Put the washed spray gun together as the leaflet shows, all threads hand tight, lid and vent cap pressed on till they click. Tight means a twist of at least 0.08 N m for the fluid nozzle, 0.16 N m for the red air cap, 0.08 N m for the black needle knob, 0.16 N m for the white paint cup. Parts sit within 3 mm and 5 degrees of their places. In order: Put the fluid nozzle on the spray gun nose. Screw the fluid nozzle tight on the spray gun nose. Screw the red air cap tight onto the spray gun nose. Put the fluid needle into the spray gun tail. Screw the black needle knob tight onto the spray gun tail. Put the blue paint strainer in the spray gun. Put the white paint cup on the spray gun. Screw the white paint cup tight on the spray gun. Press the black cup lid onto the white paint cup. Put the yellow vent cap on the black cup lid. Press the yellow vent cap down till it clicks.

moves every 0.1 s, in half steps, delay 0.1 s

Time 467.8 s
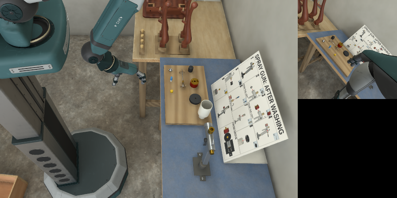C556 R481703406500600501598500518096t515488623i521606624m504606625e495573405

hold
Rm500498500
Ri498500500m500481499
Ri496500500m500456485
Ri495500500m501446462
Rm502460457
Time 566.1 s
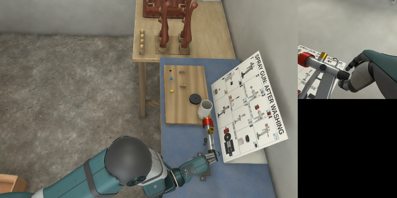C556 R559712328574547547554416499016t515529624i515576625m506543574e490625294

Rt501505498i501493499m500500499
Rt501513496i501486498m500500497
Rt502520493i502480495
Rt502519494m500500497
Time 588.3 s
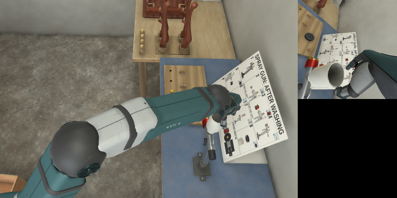C556 R571679352525595480559501581038t515509624i515581625m506543574e468605293

R426498519501490498500
R440496557501486498500t508504501
R459498557500488500500t506507500
R456500504t503511500
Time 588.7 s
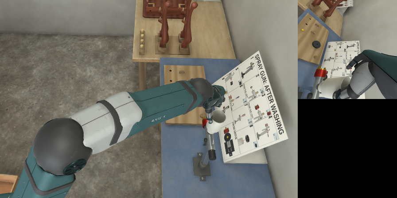C556 R558679360528594483552500585046t516502624i515583625m506543574e463603293

R448498446500502500500t501509500
R449494421500508500500t499501500
R491500441500510500500t498498500
R551504481499508502500
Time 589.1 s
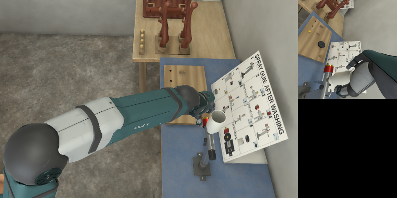C556 R549679350528594482554500584036t517512624i515583625m506543574e455598288

R574504481499510502500
R562504439499516502500
R545500436500514500500i498493500
R547500488500506500500i499488501
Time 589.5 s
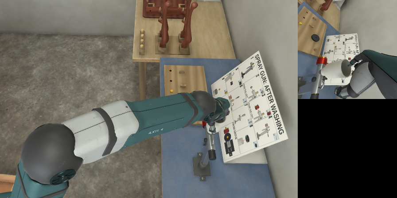C556 R561679343525595480561501579043t515510624i514593624m506543574e459599288

R554500546500498500500i500490501
R551504575500492500500i501499500
R510502557500490500500i501502500
R450498521501492498500
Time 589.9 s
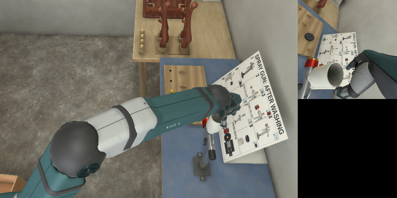C556 R571679352525595480559501581038t515510624i515581625m506543574e468605292

R426496519501490498500
R440496557501486498500t507504501i500501500
R459498557500488500500t506507501
R456500507t503512501
